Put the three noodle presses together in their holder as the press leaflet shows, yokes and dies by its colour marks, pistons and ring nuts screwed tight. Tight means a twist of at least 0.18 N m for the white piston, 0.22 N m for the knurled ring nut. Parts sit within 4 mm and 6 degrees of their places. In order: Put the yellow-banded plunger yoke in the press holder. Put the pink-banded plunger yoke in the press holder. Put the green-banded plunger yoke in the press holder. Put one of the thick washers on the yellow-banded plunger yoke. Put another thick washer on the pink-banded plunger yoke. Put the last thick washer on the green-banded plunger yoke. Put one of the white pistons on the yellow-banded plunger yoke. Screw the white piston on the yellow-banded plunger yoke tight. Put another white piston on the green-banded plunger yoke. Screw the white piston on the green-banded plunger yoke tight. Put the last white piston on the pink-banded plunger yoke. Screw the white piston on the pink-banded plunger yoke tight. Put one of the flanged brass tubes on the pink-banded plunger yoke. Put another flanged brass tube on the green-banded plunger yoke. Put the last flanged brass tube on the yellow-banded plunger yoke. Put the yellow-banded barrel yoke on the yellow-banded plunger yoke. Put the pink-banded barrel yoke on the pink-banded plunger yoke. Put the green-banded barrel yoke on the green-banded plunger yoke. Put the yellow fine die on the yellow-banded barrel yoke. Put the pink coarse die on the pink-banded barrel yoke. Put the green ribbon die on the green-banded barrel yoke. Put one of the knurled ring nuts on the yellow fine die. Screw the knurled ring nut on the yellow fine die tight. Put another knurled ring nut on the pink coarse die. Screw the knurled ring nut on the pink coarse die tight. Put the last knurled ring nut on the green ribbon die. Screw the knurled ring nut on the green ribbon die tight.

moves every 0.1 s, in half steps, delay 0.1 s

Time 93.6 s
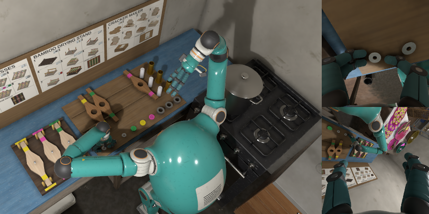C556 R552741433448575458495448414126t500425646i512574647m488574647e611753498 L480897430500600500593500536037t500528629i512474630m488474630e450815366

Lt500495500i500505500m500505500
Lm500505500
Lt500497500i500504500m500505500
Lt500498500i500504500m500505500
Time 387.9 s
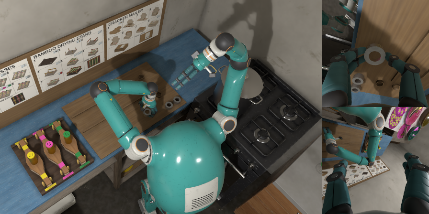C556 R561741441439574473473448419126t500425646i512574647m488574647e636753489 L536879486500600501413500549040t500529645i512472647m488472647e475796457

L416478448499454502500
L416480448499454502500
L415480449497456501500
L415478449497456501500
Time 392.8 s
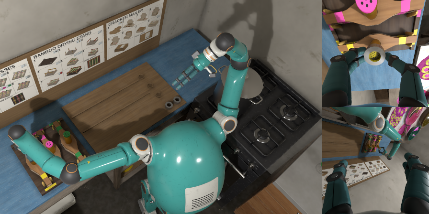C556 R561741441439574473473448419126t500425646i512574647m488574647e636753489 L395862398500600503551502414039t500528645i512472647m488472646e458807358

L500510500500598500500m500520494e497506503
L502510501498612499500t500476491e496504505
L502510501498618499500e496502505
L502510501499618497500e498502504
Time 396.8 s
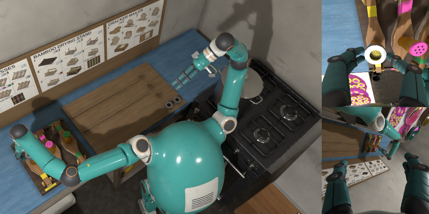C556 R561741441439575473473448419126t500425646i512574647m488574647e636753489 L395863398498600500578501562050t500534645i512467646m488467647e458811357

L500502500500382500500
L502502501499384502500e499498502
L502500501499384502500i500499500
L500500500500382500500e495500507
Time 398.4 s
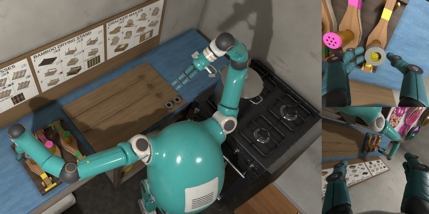C556 R561741441439575473473448419126t500425646i512574647m488574647e636753489 L395863398502600501456502410052t500535645i512466646m488466647e457809359

L500502500500394500500
L500500500500408500500e504500495
L500500500500446500500
L500500500500482500500
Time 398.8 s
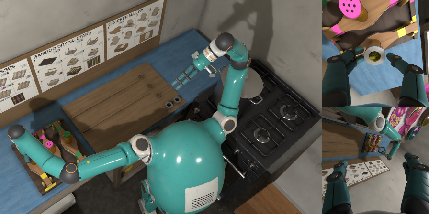C556 R561741441439574473473448419126t500425646i512574647m488574647e636753489 L395863398501600502528502404052t500535645i512466646m488466647e458808358

hold
hold
L500500500500500500500t500496500i500505500m500505500
hold
Lt500496500m500505500
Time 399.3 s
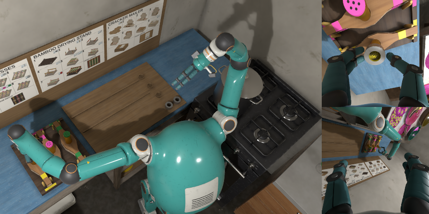C556 R561741441439574473473448419126t500425646i512574647m488574647e636753489 L395863398501600502532502405048t500533645i512468646m488469647e458808358

Lt500496500i500505500m500505500
Lt500496500m500501500
Li500503500m500503500
Lt500487497i500509498m500510498
Lt500479493i500517495m500518495
L500502500500510500500t500476491i500519494m500520494
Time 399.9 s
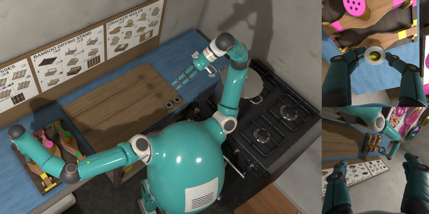C556 R561741441439575473473448419126t500425646i512574647m488574647e636753489 L395863398501600502532502405040t500529645i512472647m488472647e458808358

L500506500500526500500t500475491i500520494m500521493
L502508501500554500500
L502510501500588500500e497504503
L500512500500612500500m500520494e497508503
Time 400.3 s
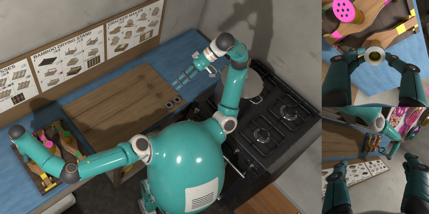C556 R561741441439574473473448419126t500425646i512574647m488574647e636753489 L395863398501600502502502400039t500528645i512472646m488473646e458808358

L500512500498618499500e496504505
L502512501498620499500e497504503
L503512499499620497500e497504503
L503512499499620497500e500504500
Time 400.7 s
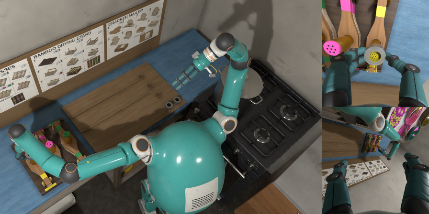C556 R561741441439574473473448419126t500425646i512574647m488574647e636753489 L395863398501600500423501436039t500528645i512473646m488473646e457809359

L503512499499618497500e500502500
L503512497501618498500e502504494
L503512497501618498500e502504494
L504512495498620499500e503506493
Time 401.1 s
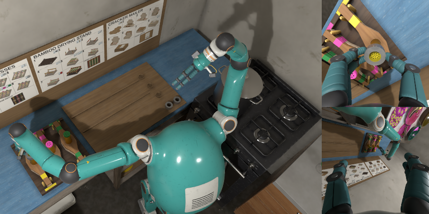C556 R561741441439574473473448419126t500425646i512574647m488574647e636753489 L395863399501600499402501519039t500528645i512473646m488473646e457810359

L502512494498618499500e503508493
L502512494499618497500e502506494
L502512494499618497500e502504494
L502510494498618499500e503506493
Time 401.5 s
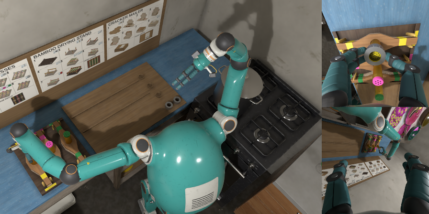C556 R561741441439574473473448419126t500425646i512574647m488574647e636753489 L395863399499600499454501589039t500528645i512473646m488473646e457810358

L500510494498620499500e503506493
L500512494498618499500e503508493
L500512494498616499500e502504494
L500510496498620499500e502504496
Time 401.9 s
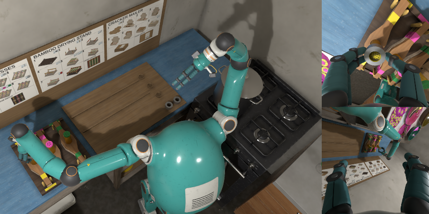C556 R561741441439574473473448419126t500425646i512574647m488574647e636753489 L395863398497600500541501591039t500528645i512473646m488473646e458812357

L498510495499618497500e501504498
L498510495499618497500e501504498
L500510496498618499500e501504498
L498510495500612500500e501504498
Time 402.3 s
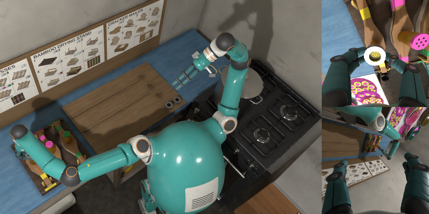C556 R561741441439574473473448419126t500425646i512574647m488574647e636753489 L395864398498600502597502525039t500528645i512473646m488473646e458812357

L498510495500606500500e498506499
L499510497498578499500
L499510497498536499500
hold
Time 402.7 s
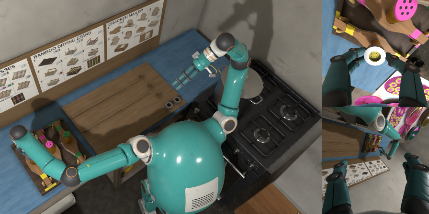C556 R561741441439574473473448419126t500425646i512574647m488574647e636753489 L395864398499600502592502460039t500528645i512473646m488473646e458813357

hold
L499504497t500481494i500515496m500515496
L499498497t500494498i500505499m500505499
L499498497500498500500t500501500i500499500m500499500
L499498497500496500500t500502500i500498500m500498500
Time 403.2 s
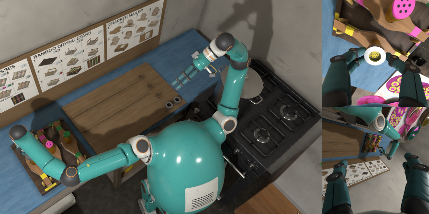C556 R561741441439574473473448419126t500425646i512574647m488574647e636753489 L395863398499600502591502459040t500530645i512472646m488472646e458812357

L500498500500482500500t500502500i500497500m500497500
L500500500500460500500t500503500i500496500m500497500
L500500500500428500500e500500500
L502500501500398500500m500497500
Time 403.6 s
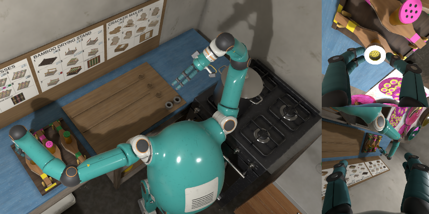C556 R561741441439574473473448419126t500425646i512574647m488574647e636753489 L395863398499600502598502481047t500533645i512468646m488469646e458812357

L502500501500386500500t500501500e500498500
L500500500500382500500t500501500
L500500500499382502500e500500500
L502500501499382502500
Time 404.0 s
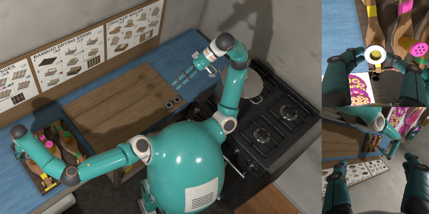C556 R561741441439575473473448419126t500425646i512574647m488574647e636753488 L395863398498600500578501562050t500534645i512467646m488467646e458811357

L502500501500382500500e498498504
L500502500500382500500
L500500500500382500500e495498507
L500500500500384500500
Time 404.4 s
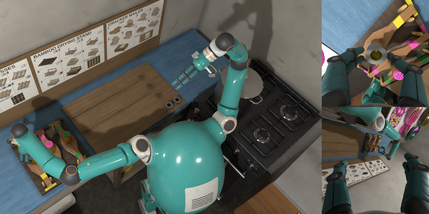C556 R561741441439574473473448419126t500425646i512574647m488574647e636753489 L395863398498600498500502600050t500534645i512467646m488467646e458811357

L499500502499382502500e498498504
L500502500499382502500
L500500500500382500500
L500500500500382500500e498500504
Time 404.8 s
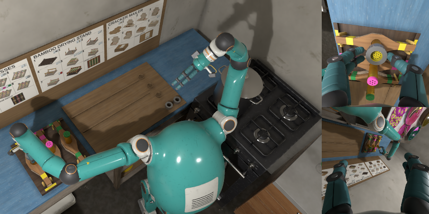C556 R561741441439575473473448419126t500425646i512574647m488574647e636753489 L396863398500600498422501563051t500535645i512467646m488467646e457810358

L499500502500382500500t500500501i500499501
L499500502500382500500
L500500500500384500500e500500500
L500500500499382502500
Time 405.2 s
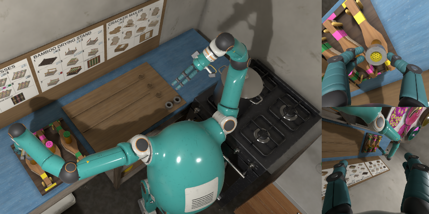C556 R561741441439574473473448419126t500425646i512574647m488574647e636753489 L395863398502600499402502478052t500535646i512466647m488467646e457809359

L498500499499382502500
L498500499500384500500e503500497
L500500500500382500500
L500502500500384500500e502502496
